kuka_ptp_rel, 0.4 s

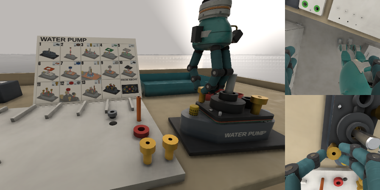R joints 63 86 -41 120 97 -96 -118, 379 -324 113, -1 -1 -100, -98 20 1, 20, tips 0 -19 145, 12 19 146, -12 18 146. L joints 138 85 -83 101 -51 114 -37, 344 276 398, 0 0 -100, 0 -100 0, 126, tips 0 75 145, 12 -74 147, -12 -74 147. Torso joints 473. Base. Head -29 18. Camera 190 -45 188, 83 -45 -31, -48 -88 0

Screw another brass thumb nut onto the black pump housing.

R: PTP_REL {A1 -0.17, A2 0.11, A3 0.15, A4 0.04, A5 0.10, A6 0.22, A7 -1.47}
R: GRIP(17.7)
R: SET_thumb({thumb_x 0.0, thumb_y 1.1, thumb_z 0.2})
R: SET_index({index_x 0.0, index_y -1.4, index_z 0.2})
R: SET_middle({middle_x 0.0, middle_y 1.4, middle_z -0.4})
